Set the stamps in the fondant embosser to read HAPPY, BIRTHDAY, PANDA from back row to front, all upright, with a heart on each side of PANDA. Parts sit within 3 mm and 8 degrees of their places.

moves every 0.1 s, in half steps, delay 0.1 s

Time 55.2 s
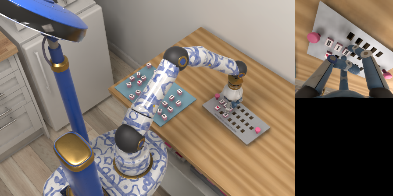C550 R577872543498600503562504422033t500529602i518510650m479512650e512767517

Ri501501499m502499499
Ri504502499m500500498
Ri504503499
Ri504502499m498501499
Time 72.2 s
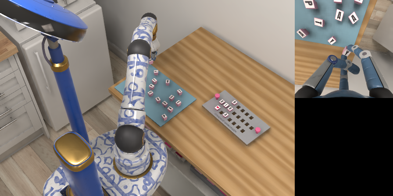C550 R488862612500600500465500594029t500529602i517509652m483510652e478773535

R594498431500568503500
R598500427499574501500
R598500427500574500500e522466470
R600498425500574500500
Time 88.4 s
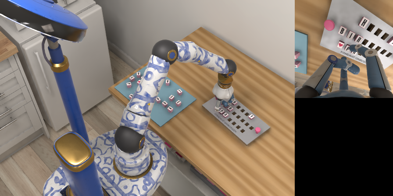C550 R565866540499600504556504417036t500529602i522512647m478512647e502757515

R417494563499466499500
R402498573499462499500
R402500576499460499500
R399500576499458499500e442500522
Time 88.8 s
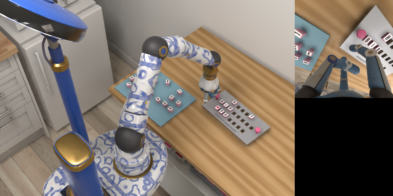C550 R548865553499600503574503433036t500529602i522512647m478512647e492754517

R399500576499458499500e443504521
R397500577497460500500
R400500575497460500500
R400502575499460499500
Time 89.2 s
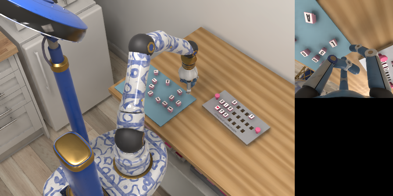C550 R527865569500600501591501458036t500529602i522512647m478512647e480754521

R411508568500464500500
R427512556500470500500
R452512537500480500500
R475508520500490500500
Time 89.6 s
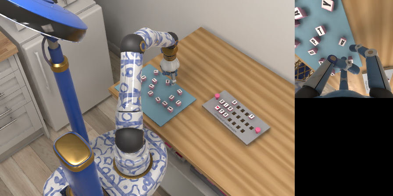C550 R507867584500600500599500484036t500529602i522512647m478512647e472758526

R490506506
hold
hold
hold
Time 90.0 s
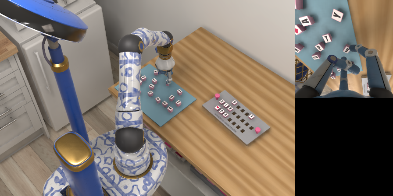C550 R504868586500600500599500488036t500529602i522512647m478512647e471760527

hold
hold
R501500501
R501504501
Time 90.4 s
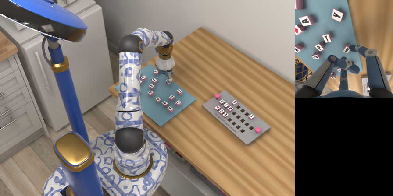C550 R504868586500600500599500488036t500529602i522512647m478512647e471760527

R501508501500502500500
R500512500
R501512499
R501512499
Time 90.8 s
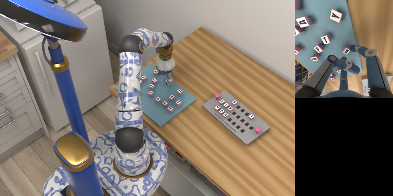C550 R504870587500600500599500487036t500529602i522512647m478512647e471761528

R499510499
R499510499
R500506500
hold
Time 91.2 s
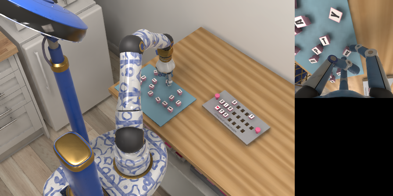C550 R504872586500600500599500488036t500529602i522512647m478512647e471762528

R500500500
hold
Ri494497500m506497500
Ri495497501m505497501
hold
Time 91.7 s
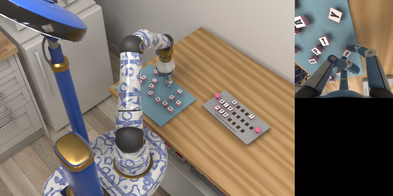C550 R504872587500600500599500488033t500529602i520511647m480511647e471762529

Ri495497500m505497500
Ri495498500m505498500
Ri495498500m505498500
Ri494499500m506499500
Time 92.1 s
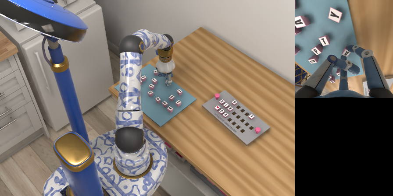C550 R504872587500600500599500487029t500529602i517509649m483509649e471762529

Ri494500500m506500500
Ri493500500m507500500
Ri492500499m508500499
hold
hold
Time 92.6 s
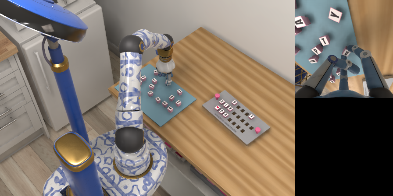C550 R504872587500600500599500488029t500529602i517509651m483510651e471762528

R500474500
R501448499
R506450495500494500500
R519466491500484500500
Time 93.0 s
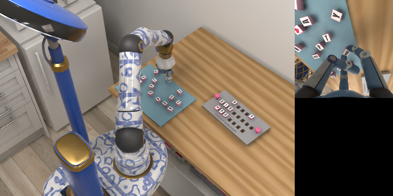C550 R504865586500600500599500488029t500529602i517510651m483510651e471759526

R547480477499464501500
R575488463499442501500
R599494449500424500500
R613498443499414499500
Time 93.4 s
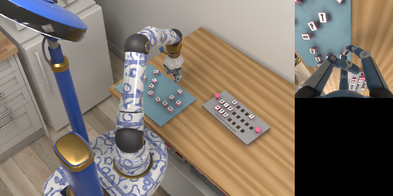C550 R516861581500600500598500521029t500529602i517510651m483510651e477756523

R617500439497408500500
R617498439497408500500
R617498439497408500500
R618496441497406500500
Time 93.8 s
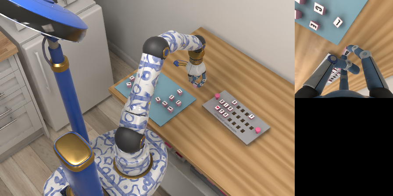C550 R541861568501600499564500577029t500529602i517510651m483510651e494754517

R618498441499406501500
R618500441499408501500e573522468
R618498441497406500500
R614502442497408500500
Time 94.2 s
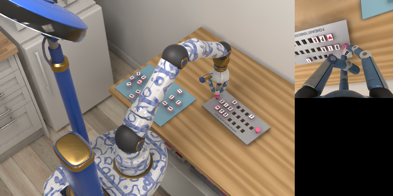C550 R567861555501600498499502600029t500529602i517510651m483510651e511758509

R602514447497418500500
R588526454497430500500
R557526471500454500500
R528518486500476500500
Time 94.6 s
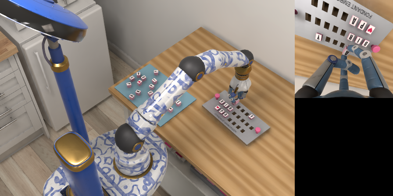C550 R588864545502600496446504584029t500529602i517510651m483510651e526767502

R509508495
R503502500
R500500500501500499500
hold
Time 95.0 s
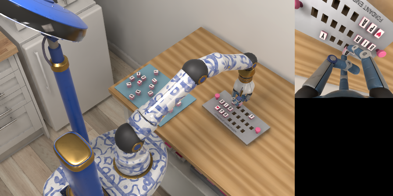C550 R590866543502600497440504580029t500529602i517510651m483510651e529770501

hold
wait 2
R500502500
R499506499
R499508499
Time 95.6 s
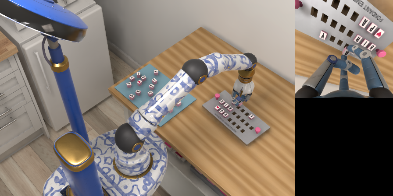C550 R590866544502600497440504580029t500529602i517510651m483510651e529769501

R499510499
R500512500
R500510500
R500508500
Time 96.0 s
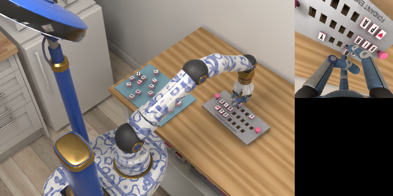C550 R590869543502600497440504580029t500529602i517510651m483510651e529770501

R500506500
R500504500
R500506500
R500508500
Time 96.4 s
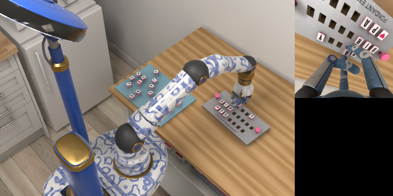C550 R590870543502600497440504580029t500529602i517510651m483510651e529771502

R500510500
R500510500
hold
hold
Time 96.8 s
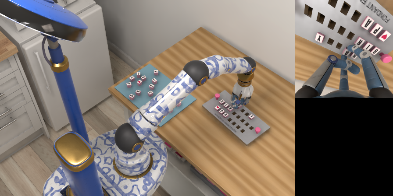C550 R590872543502600497440504580029t500529602i517510651m483510651e530772502

hold
Ri501500499m499500499
Ri501501499
Ri502501499m498501499
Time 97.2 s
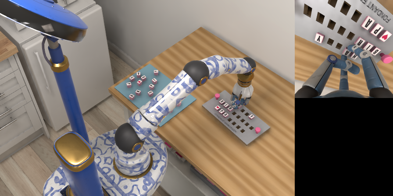C550 R590872543502600497440504580030t500529602i518510651m482510651e530772502

hold
Ri499501499m500501499
Ri499500500m501500500
Ri500500499m500500499
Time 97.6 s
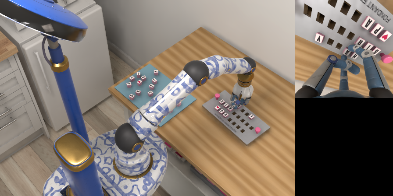C550 R590872543502600497440504580032t500529602i519511650m481511650e530772502

hold
hold
hold
Ri505503499m495502499
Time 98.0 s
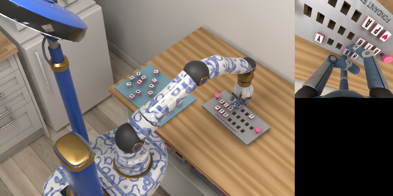C550 R590872543502600497440504580032t500529602i519511649m482511649e530772502

hold
Rm495503499
Ri502501498m498501498
Ri500500498
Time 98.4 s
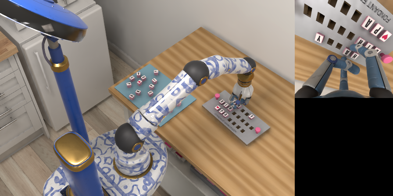C550 R590872543502600497440504580038t500529602i523513648m477513648e530772502

hold
hold
hold
hold
R500480500
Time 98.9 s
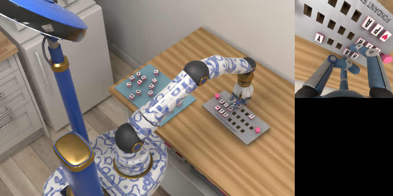C550 R590872543502600497440504580038t500529602i523513646m477513646e530772502

R497462500
R490464501500502500500
R480478504500504500500
R451486511500512500500
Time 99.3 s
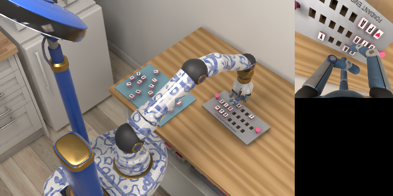C550 R588866544502600497441504581038t500529602i523513646m477513646e528769501

R420492518500522500500
R394494522501528499500
R381498525501530501500
R374498526501532501500
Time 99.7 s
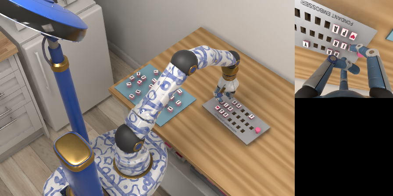C550 R570865548503600498455503589038t500529602i523513646m477513646e519759503

R372500528501534501500
R371500526501534501500
R371500526500534503500
R372500528500532503500
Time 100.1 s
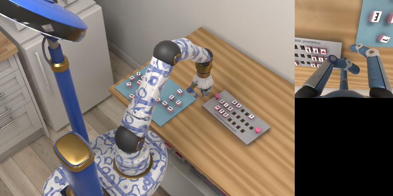C550 R542865553502600499479502598038t500529602i523513646m477513646e504749505

R372500528501532501500
R372498528501534501500e427482514
R372498528501534501500
R372500528500534503500
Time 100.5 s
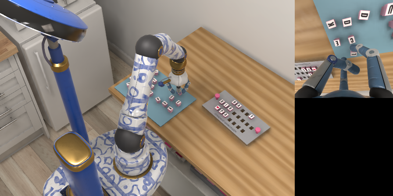C550 R515865559502600499504501600038t500529602i523513646m477513646e488745508

R374500526500534503500
R375500528501532501500
R375504528501532501500
R387508523501530501500
